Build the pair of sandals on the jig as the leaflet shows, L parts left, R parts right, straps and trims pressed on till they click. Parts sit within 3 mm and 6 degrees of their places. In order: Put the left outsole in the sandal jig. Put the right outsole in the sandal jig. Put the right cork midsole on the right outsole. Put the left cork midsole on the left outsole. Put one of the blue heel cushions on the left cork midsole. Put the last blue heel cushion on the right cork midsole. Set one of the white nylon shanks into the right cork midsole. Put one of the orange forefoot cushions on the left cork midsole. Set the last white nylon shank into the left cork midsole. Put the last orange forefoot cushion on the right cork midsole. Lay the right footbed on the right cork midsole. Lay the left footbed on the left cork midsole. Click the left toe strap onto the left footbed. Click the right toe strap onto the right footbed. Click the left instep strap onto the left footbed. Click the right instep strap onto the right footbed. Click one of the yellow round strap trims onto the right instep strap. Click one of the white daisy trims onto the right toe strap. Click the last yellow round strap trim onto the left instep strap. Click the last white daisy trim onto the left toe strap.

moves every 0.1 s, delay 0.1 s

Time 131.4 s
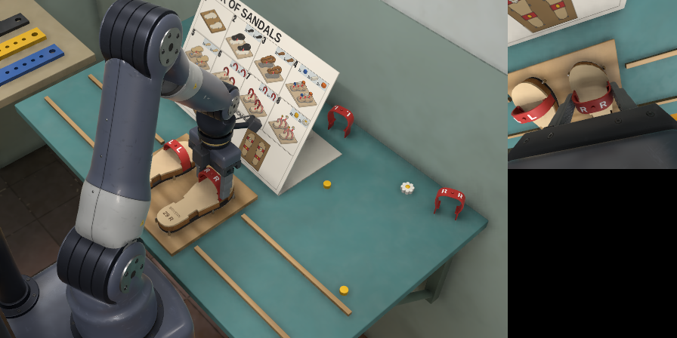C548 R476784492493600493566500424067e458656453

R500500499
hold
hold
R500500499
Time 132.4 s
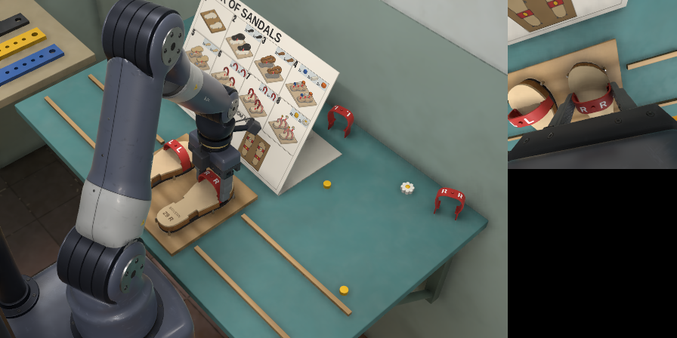C548 R476787492493600493566500425067e459658455

R500506499
R500508499
R500509499
R500508499
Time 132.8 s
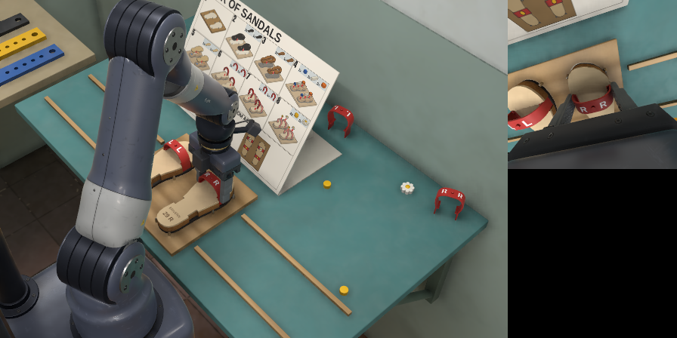C548 R476787492493600493566499425067e460658455

R500503499
R500500499
R500499499
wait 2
R500499500500500500510
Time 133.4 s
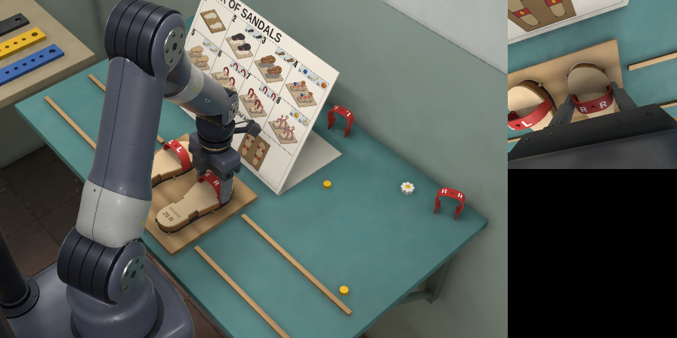C548 R476787492493600493566499425067e459658455

R500499500500500500509
hold
hold
hold
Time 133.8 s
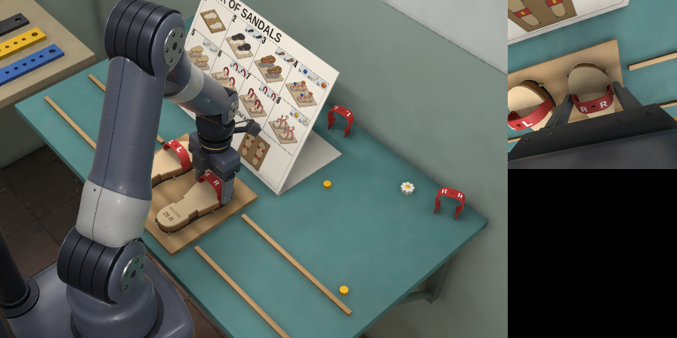C548 R476787492493600493566499425076e459658455

hold
R500478499
R504458498501499499500
R525461494504493496500
R549475490507487494477
